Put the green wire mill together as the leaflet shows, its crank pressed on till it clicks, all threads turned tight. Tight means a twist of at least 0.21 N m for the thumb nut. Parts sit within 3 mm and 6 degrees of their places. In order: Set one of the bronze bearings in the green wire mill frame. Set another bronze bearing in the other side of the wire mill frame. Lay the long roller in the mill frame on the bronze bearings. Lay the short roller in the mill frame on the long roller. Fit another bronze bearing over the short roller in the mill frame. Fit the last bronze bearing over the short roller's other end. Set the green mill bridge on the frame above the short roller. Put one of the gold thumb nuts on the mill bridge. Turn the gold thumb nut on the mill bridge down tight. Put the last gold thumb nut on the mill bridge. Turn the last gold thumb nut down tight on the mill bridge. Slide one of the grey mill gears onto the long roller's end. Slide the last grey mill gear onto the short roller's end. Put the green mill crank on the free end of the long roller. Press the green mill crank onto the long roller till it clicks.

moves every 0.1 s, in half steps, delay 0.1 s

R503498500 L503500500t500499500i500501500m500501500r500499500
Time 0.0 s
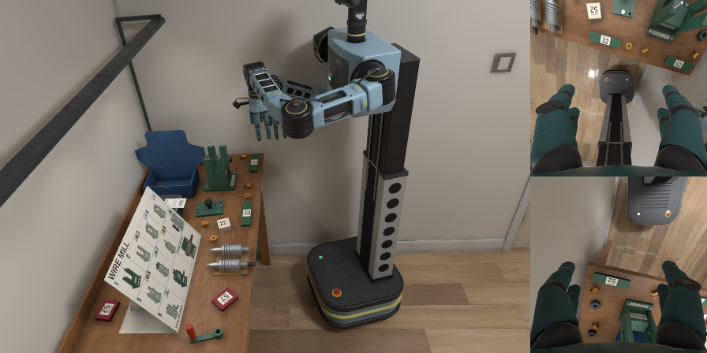C536 R494726647500600500521500402112t519434631i519566631m481566631r481434631e566696657 L479682575500600500479500598112t519566631i519434631m481434631r481566631e511639507

L503508500t500488500i500512500m500512500r500488500
L503520500
R501500499 L503530497t500489500i500511500m500511500r500489500
L503532497t500489500i500511500m500511500r500489500
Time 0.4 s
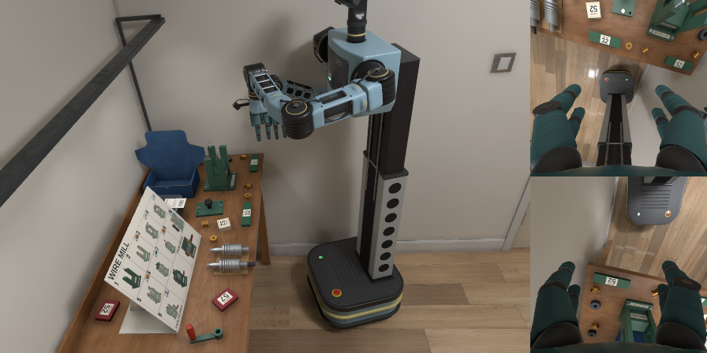C536 R494726647500600500521500402112t519434631i519566631m481566631r481434631e566696657 L479685575500600500479500598093t519554631i519445631m481445631r481555631e511640507

L503524497t500489500i500511500m500511500r500489500
L503514500t500489500i500511500m500511500r500489500
Lt500489500i500511500m500511500r500489500
Lt500489500i500511500m500511500r500489500
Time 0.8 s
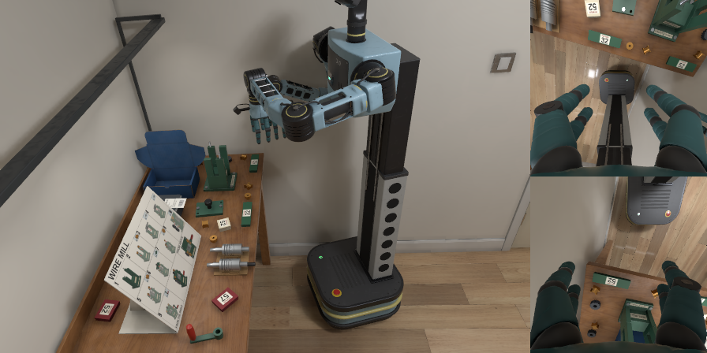C536 R494726647500600500521500402112t519434631i519566631m481566631r481434631e566696657 L479688575500600500479500598072t519543631i519455631m481455631r481545631e512641506

Lt500489500i500511500m500511500r500489500
Lt500488500i500511500m500511500r500489500
Lt500495500i500511500m500511500r500489500
Lt500495500i500505500m500505500r500495500
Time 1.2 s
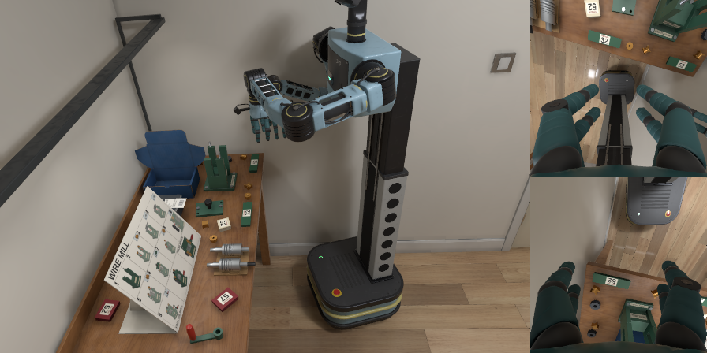C536 R494726647500600500521500402112t519434631i519566631m481566631r481434631e566696657 L479688575500600500479500598046t519529632i519467632m481467632r481533632e512641506

L504498498t500499499
Lt500490498i500511497m500511497r500489497
Lt500498499i500503499m500503499r500497499
L504498498t500492498i500513497m500513497r500487497
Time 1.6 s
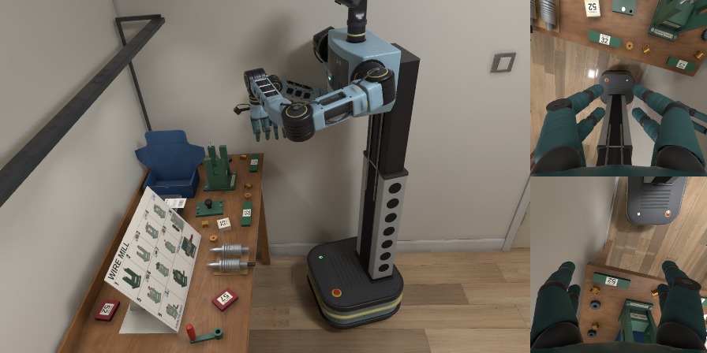C536 R494726647500600500521500402112t519434631i519566631m481566631r481434631e566696657 L479688575500600500479500598030t519523630i519476630m481476630r481524630e512641506

Lt500503501i500498501m500498501r500502501
Lt500503501i500497501m500497501r500503501
hold
hold
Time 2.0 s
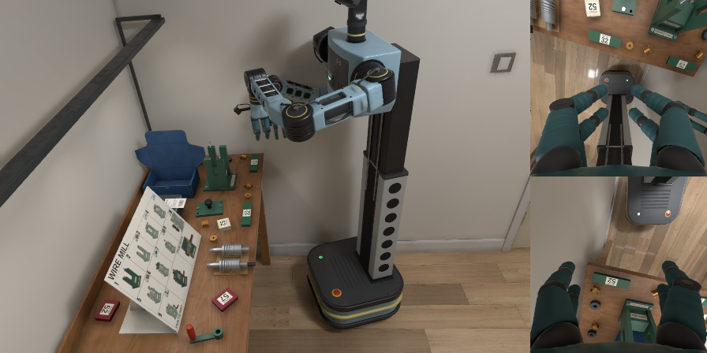C536 R494726647500600500521500402112t519434631i519566631m481566631r481434631e566696657 L479688575500600500479500598032t519525631i519476631m481476631r481524631e512641506

B501503495
B503507486
B506512476
B508517467
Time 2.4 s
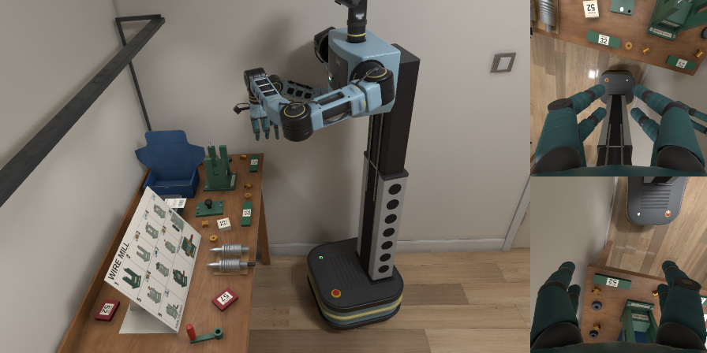C536 R495726648500600500517500402112t519434631i519566631m481566631r481434631e567696654 L478688576500600500483500599035t519526631i519474631m481474631r481526631e508641506

R501498496 B510521458
B512525449
B515529441
B516532435
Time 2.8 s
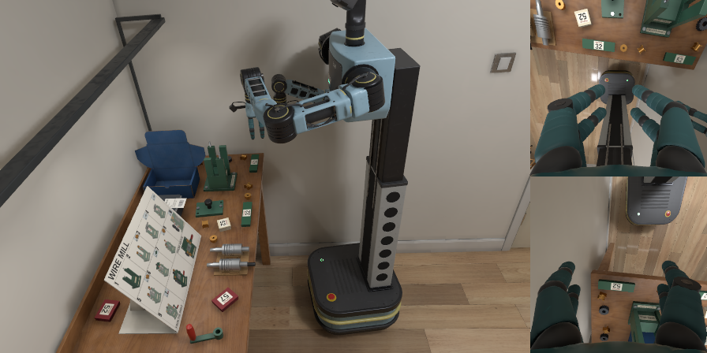C536 R500726648500600500506500400112t519434631i519566631m481566631r481434631e572696648 L474688579500600500495500600035t519526631i519474631m481474631r481526631e498641506

B518535429
B519537424
B521539420
B521540418
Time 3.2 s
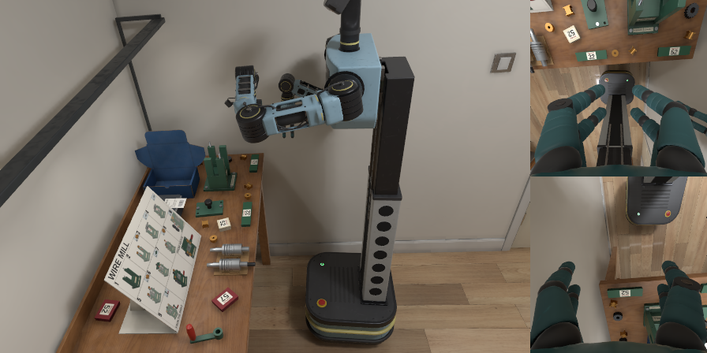C536 R510726648500600500482500402112t519434631i519566631m481566631r481434631e580696629 L468688586500600500519500598035t519526631i519474631m481474631r481526631e472641511

B522542416
B522542415
B522541415
B521540417
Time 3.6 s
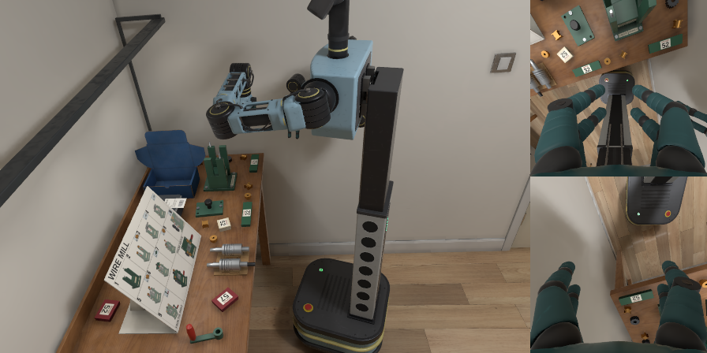C536 R518726645500600500461500408112t519434631i519566631m481566631r481434631e582696614 L465688594500600500539500592035t519526631i519474631m481474631r481526631e455641518

B520539420
B519537424
B518535429
B517532435
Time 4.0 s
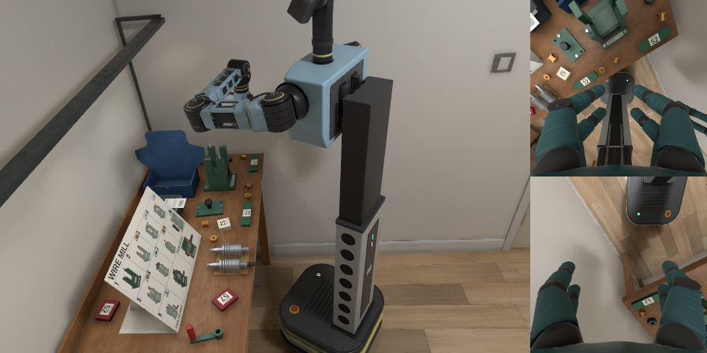C536 R527726640500600500441500419112t519434631i519566631m481566631r481434631e582696595 L463688603500600500559500581035t519526631i519474631m481474631r481526631e436641531

B515529442
B512525450
B510521458
B508517467
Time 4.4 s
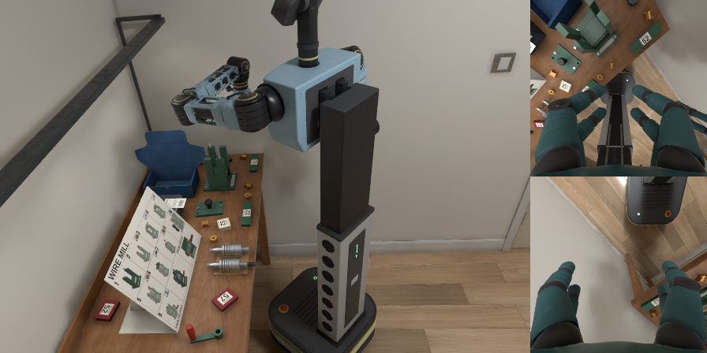C536 R531726636500600500429500430112t519434631i519566631m481566631r481434631e578696582 L462688610500600500571500570035t519526631i519474631m481474631r481526631e423641544

B506512476
B503507486
hold
hold
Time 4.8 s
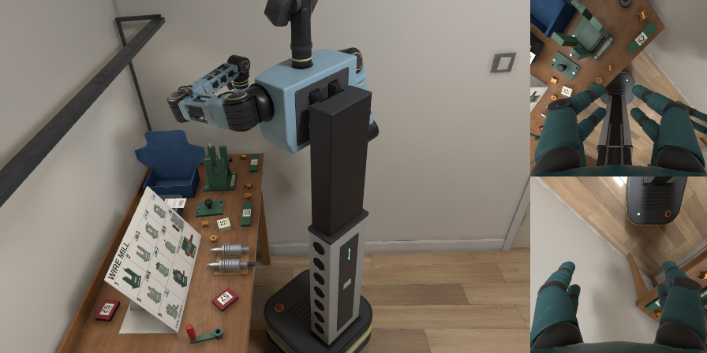C536 R533726634500600500425500434112t519434631i519566631m481566631r481434631e576696576 L462688612500600500576500565035t519526631i519474631m481474631r481526631e419641550

hold
hold
hold
hold
